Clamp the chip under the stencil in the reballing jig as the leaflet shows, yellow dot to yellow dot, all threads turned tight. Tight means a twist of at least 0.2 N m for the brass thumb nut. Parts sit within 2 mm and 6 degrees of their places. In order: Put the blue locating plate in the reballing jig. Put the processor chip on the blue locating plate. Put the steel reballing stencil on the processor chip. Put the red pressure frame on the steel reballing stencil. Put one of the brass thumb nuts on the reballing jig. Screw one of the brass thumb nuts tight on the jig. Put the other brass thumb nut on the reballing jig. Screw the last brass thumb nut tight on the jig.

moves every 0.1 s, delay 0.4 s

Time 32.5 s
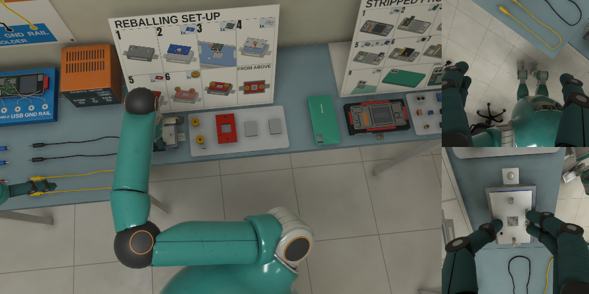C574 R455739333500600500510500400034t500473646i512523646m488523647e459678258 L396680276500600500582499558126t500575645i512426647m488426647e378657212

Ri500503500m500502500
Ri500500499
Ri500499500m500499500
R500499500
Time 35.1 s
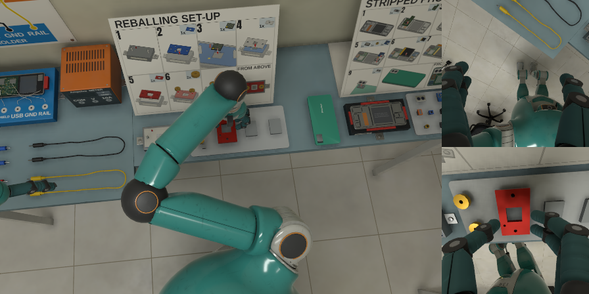C574 R504734340499600500600501508044t500469645i512530647m488530647e460678280 L396680276500600500582500558126t500575645i512426647m488426647e378657212

R500510500
R500513500
R500512500
R500508501
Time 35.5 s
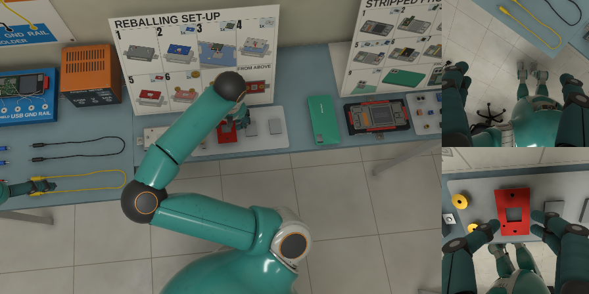C574 R504734340500600500600500509044t500469645i512530647m488530647e460678279 L396680276500600500582499558126t500575645i512426647m488426647e378657212

R499504501
R500502500
hold
R500501500
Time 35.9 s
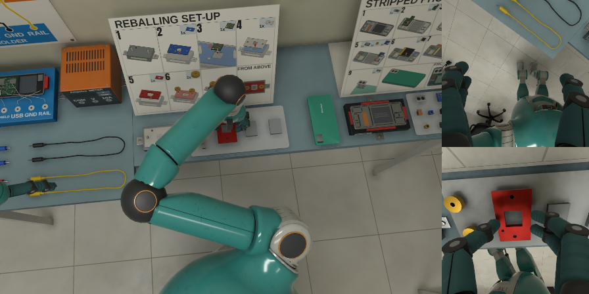C574 R504739340500600500600500509044t500469645i512530647m488530647e459681280 L396680276500600500582500558126t500575645i512426647m488426647e378657212

hold
Rt500504500i500496500m500495500
Rt500505500i500495500
Ri500495500m500499500
Rt500505500i500495500
Rt500500499i500495500
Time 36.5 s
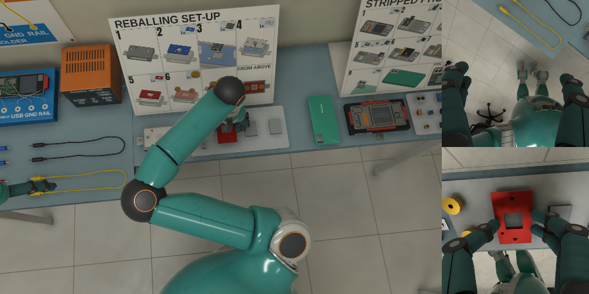C574 R504740340500600500600500509043t500469645i512530647m488530647e459681280 L396680276500600500582500558126t500575645i512426647m488426647e378657212

Rt500500499i500494500
hold
Rt500500501i500498500
Rt500504500i500496499m500496499
Rt500508498i500493498m500493498
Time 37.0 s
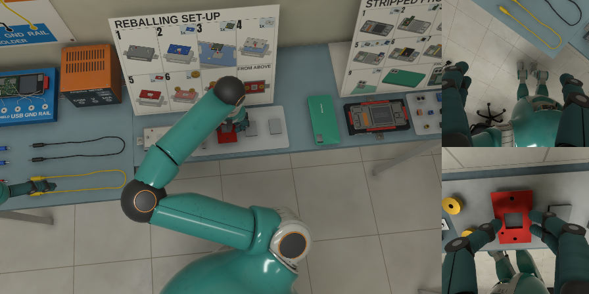C574 R504740340500600500600500509038t500472645i512526647m488528647e459681280 L396680276500600500582499558126t500575645i512426647m488426647e378657212

Rt500511497i500490497m500491498
hold
hold
R500494500
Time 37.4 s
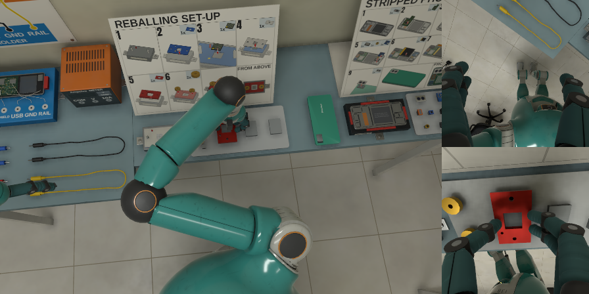C574 R504740340500600500600500509037t500472646i512525647m488526646e459681280 L396680276500600500582499558126t500575645i512426647m488426647e378657212

R498485499500501501500
R492475499500508501500
R484471497500517500500
R470477495500529500500
R458487493499540500500e492513478
R453495493499546501500e492517479
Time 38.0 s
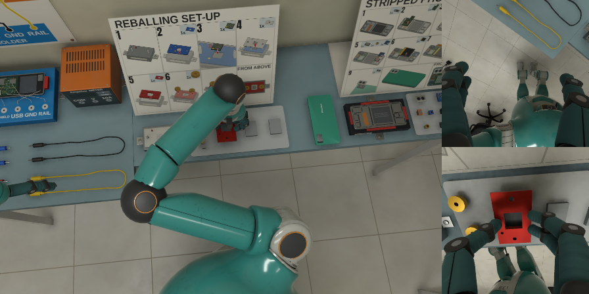C574 R503736340500600500600500507037t500472646i512525647m488526646e459680280 L396680277500600500582500558126t500575645i512426647m488426647e378657212

R454498493499547501500e493519483
R457500494499546501500e496510482
R459500494500544501500e503487479
R460500494500541501500e507475480
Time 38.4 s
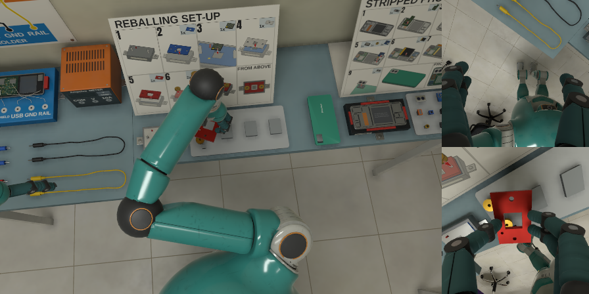C574 R489728338500600500592500460037t500472646i512525647m488526646e458682273 L396680276500600500582500558126t500575645i512426647m488426647e378657212

R461500494500536501500e507478483
R465503495500529500500e505486489
R471505495500521501500e503492493
R480507497500513501500e502495497
